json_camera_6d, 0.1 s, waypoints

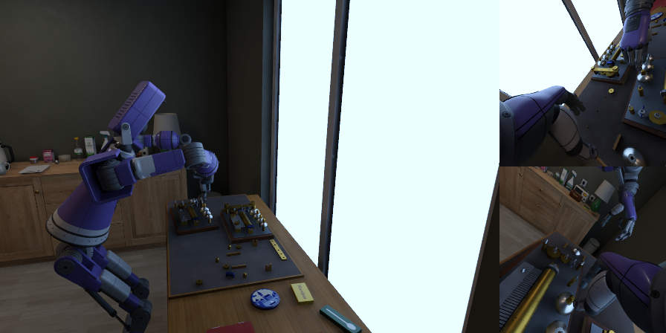R -246 168 1690, 0 96 29, -25 -28 93, 12, tips 16 28 124, 15 66 126, 6 43 74, -10 40 66. L -296 35 1918, 0 96 27, -97 -7 25, 70, tips 15 -4 124, 24 -89 125, 7 -89 125, -10 -40 66. Base. Camera 748, 0 -96 -27
{"right": {"position": [-0.246, 0.168, 1.690], "rotation": [-0.969, 0.071, -0.236, -0.247, -0.281, 0.928], "gripper": 0.012, "thumb": [0.016, 0.028, 0.124], "index": [0.015, 0.066, 0.126], "middle": [0.006, 0.043, 0.074], "ring": [-0.010, 0.040, 0.066]}, "left": {"position": [-0.296, 0.035, 1.918], "rotation": [-0.256, 0.258, -0.932, -0.967, -0.072, 0.246], "gripper": 0.070, "thumb": [0.015, -0.004, 0.124], "index": [0.024, -0.089, 0.125], "middle": [0.007, -0.089, 0.125], "ring": [-0.010, -0.040, 0.066]}, "base": [0.000, 0.000, 0.000]}

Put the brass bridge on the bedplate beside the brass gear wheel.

{"right": {"position": [-0.246, 0.167, 1.690], "rotation": [-0.969, 0.062, -0.239, -0.247, -0.279, 0.928], "gripper": 0.012, "thumb": [0.015, 0.028, 0.124], "index": [0.015, 0.066, 0.126], "middle": [0.006, 0.043, 0.074], "ring": [-0.010, 0.040, 0.065]}, "left": {"position": [-0.296, 0.035, 1.918], "rotation": [-0.256, 0.258, -0.932, -0.967, -0.072, 0.246], "gripper": 0.070, "thumb": [0.015, -0.004, 0.124], "index": [0.024, -0.089, 0.125], "middle": [0.007, -0.089, 0.125], "ring": [-0.010, -0.040, 0.065]}, "base": [0.000, -0.001, 0.000]}
